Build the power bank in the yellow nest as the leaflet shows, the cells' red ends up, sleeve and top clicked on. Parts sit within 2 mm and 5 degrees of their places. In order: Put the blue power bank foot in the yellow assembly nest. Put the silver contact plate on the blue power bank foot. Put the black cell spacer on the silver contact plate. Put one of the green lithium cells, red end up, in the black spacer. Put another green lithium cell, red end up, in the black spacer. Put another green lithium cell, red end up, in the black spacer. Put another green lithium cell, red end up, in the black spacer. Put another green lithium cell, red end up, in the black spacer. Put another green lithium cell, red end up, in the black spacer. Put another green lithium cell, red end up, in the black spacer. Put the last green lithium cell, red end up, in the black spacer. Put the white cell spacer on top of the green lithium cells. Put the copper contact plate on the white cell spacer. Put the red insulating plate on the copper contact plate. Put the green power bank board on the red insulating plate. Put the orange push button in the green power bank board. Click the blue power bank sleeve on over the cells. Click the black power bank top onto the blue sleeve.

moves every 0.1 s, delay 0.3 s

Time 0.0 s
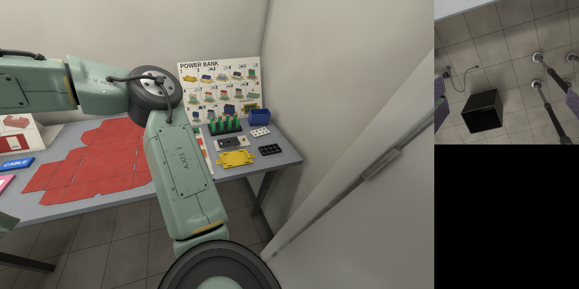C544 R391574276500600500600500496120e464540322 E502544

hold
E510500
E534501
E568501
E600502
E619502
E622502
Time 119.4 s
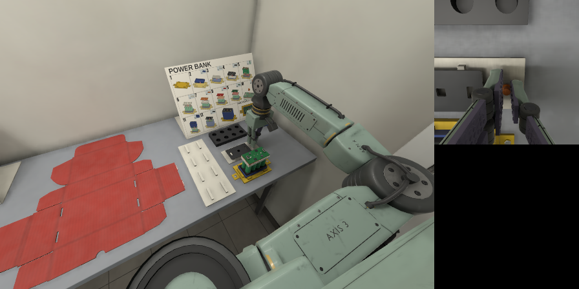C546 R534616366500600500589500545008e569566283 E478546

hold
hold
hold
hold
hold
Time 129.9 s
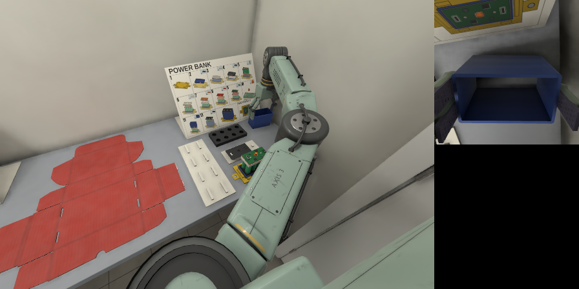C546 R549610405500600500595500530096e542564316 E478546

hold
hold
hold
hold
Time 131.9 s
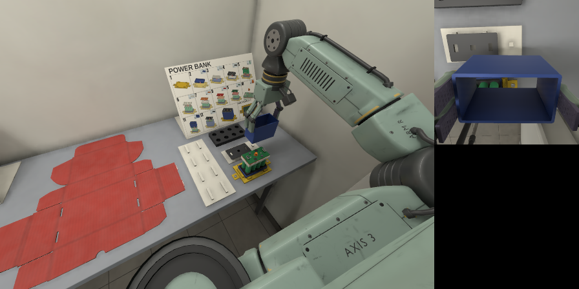C546 R535586357500600501591499541096e567550276 E478546

R494513478
R498513491
R499509499
hold
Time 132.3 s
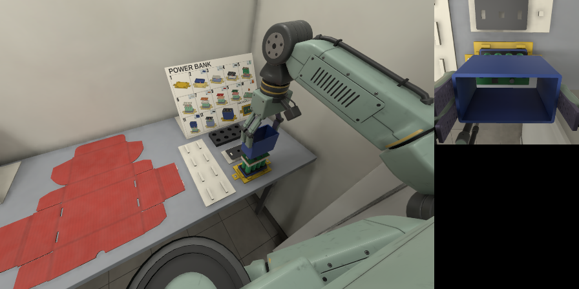C546 R529585337500600500589500546096e571550263 E478546

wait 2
R500501500
R500502499
R500503499
R500504500
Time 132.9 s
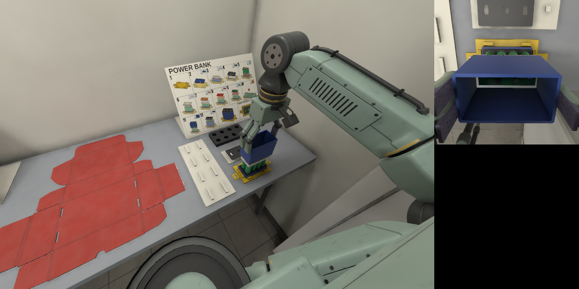C546 R528588336499600500589501546096e572552261 E478546

R500506500
R500508500
R500511500
R500516500500499500500
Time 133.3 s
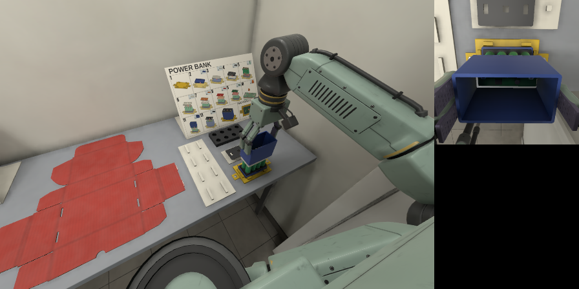C546 R528589336499600500589501546096e572553261 E478546

R500521499501499501500e504510494
R500521497503500500500
R500519496504500500500
R500514498
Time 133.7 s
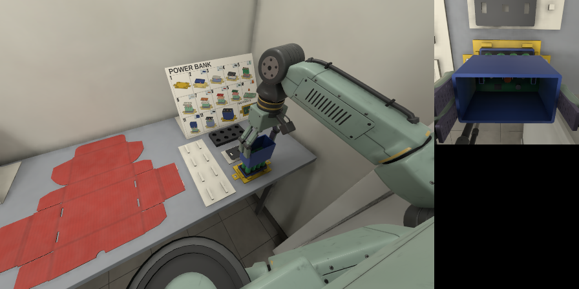C546 R528594336500600500589500546096e573556261 E478546

R500509499
R500505500
R500503502
R501502504
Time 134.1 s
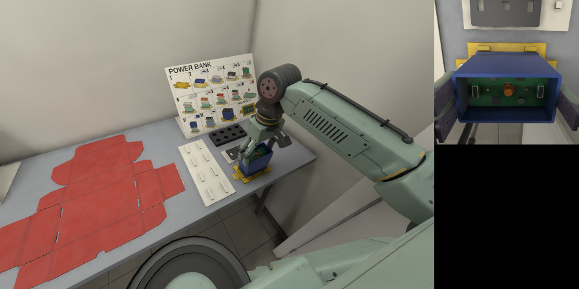C546 R528601335500600504589498546096e575560257 E478546

R501502503499500500500
R501502502
R500503501498500500500
R500504501498500500500
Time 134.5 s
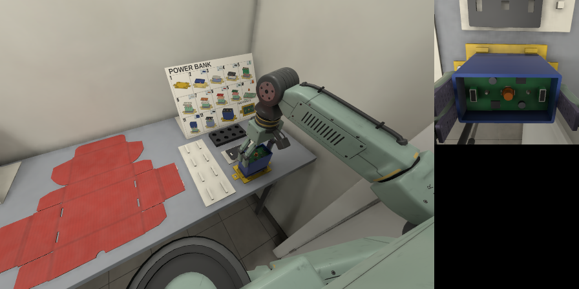C546 R529603336500600504589498546096e575561258 E478546

R500503500498500499500
R500501500
hold
hold
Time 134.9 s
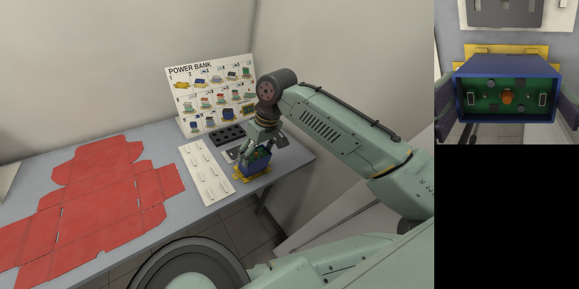C546 R529605336499600500589501546096e575561260 E478546

R500504500
R500508500
R500511500500500500500
R500514500e501504498
R500515500e501504498
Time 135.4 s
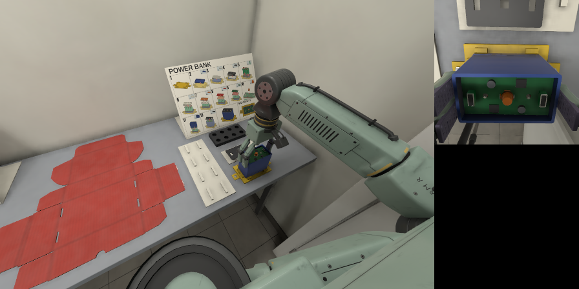C546 R529605336500600500589500546096e575561261 E478546

Re501505499
R500514500
R501512500
R501508500
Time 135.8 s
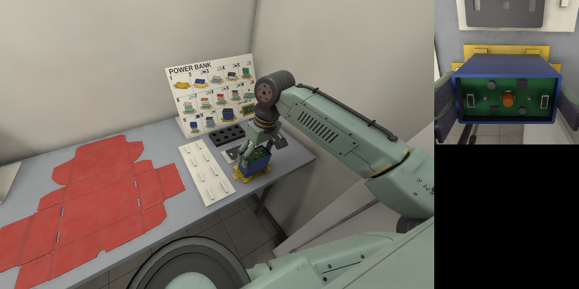C546 R529606337500600501589500546097e575561261 E478546

R500503500
R500499500
R500496500
R501494500
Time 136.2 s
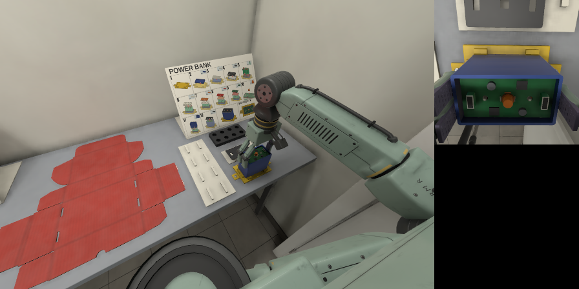C546 R529606336500600501589500546096e575561260 E478546

R500493500
hold
hold
hold
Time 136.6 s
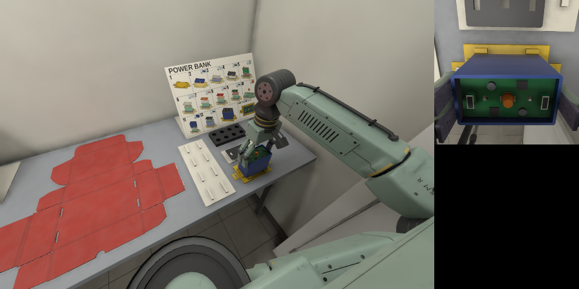C546 R529605336500600500589500546096e575561260 E478546

R500502500
R500505500
R500504500
R500501500
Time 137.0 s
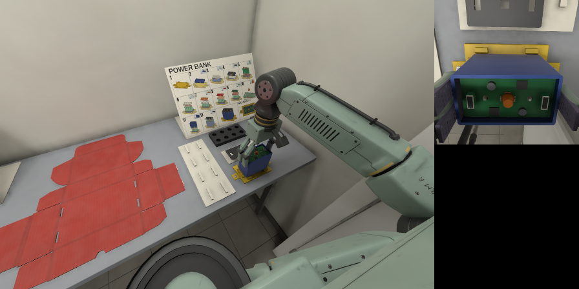C546 R529604336500600500589500546096e575561260 E478546

hold
hold
R500501500500500500510
R500501500500500500507
hold
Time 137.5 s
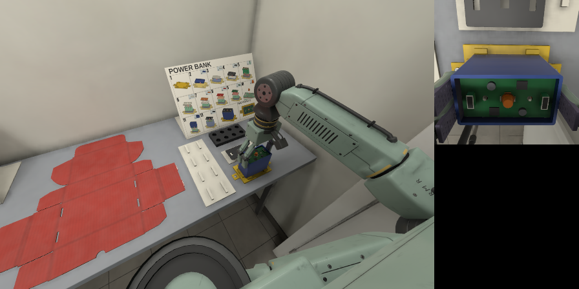C546 R528606336500600500589500546096e575562260 E478546

R500500500
hold
hold
R500489500e498492500
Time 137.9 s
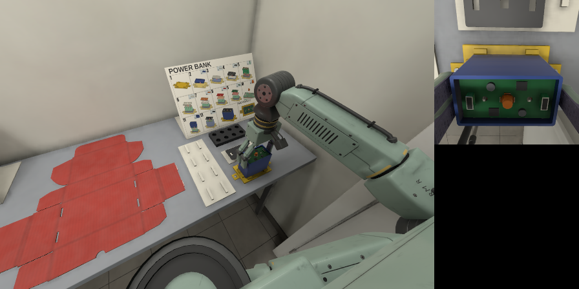C546 R529606336500600500589500546103e575562260 E478546

R499478501500500500503e496487503
R495476508e494485511
R490480517e492486520
R486492527e490491530
R482505532500501500500e489497535
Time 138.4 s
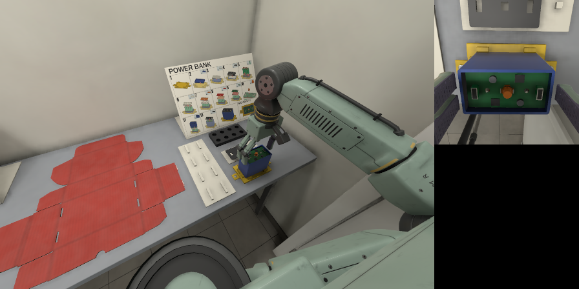C546 R528601336500600500589500546103e574559261 E478546

R483522529e492506530
R487534522e496513522
R491536516e499516515
R494532511e500515510
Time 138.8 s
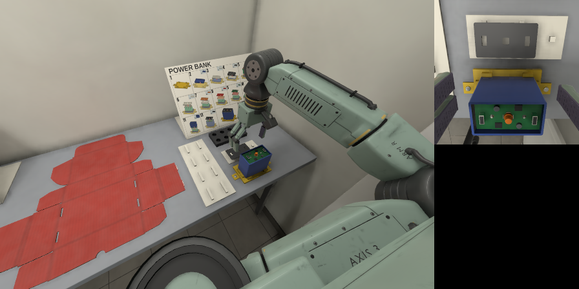C546 R522599348500600500589500545106e570555272 E478546

R496525507e500512507
R497517505e500508504
R498509503
hold
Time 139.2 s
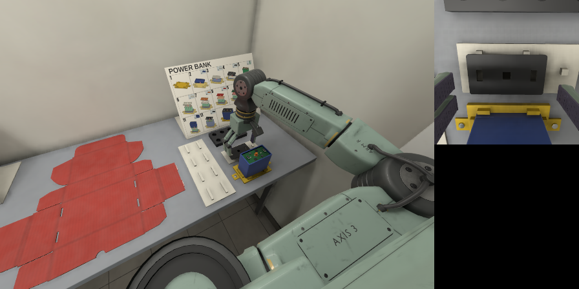C546 R518613355500600500589500545106e569561281 E478546

hold
hold
R500504500
R500508499
R500508499
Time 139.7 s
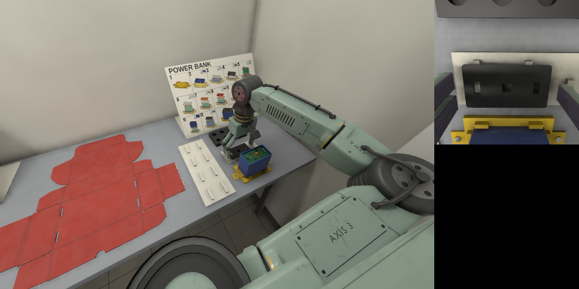C546 R517616356500600500589500545106e569563282 E478546

R501504500
R501502500
R500501500
hold
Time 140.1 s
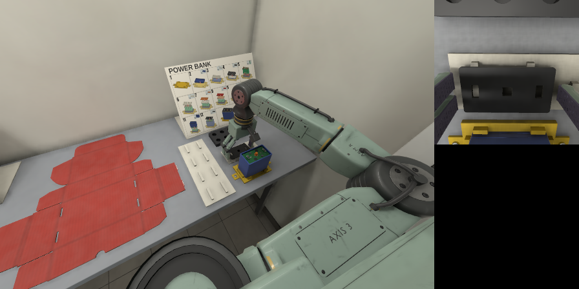C546 R517619356500600500589500545106e569564282 E478546

hold
R500500500500500500487
hold
hold
hold
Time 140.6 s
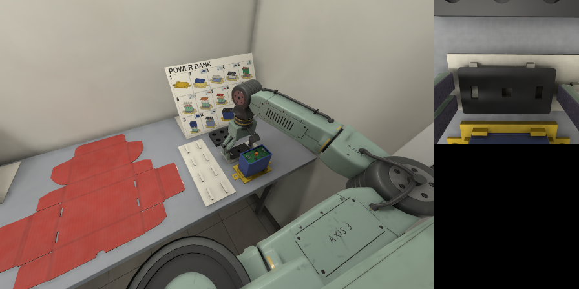C546 R518619356500600500589500545106e569565282 E478546

R500500500500500500494
hold
hold
hold
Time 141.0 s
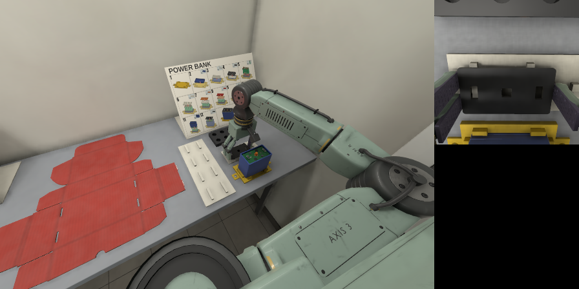C546 R518619356500600500589500545097e569565282 E478546

R500491500
R501481499
R501469498e498484497
R502462496e497480496
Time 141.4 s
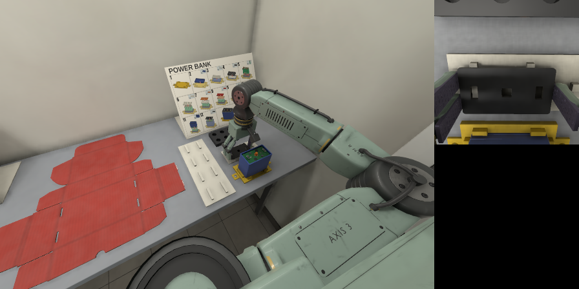C546 R518619356500600500589500545096e569565282 E478546

R505461491e499481491
R509466485e502485484
R515472475e507490473
R519480467500499500500e510495465
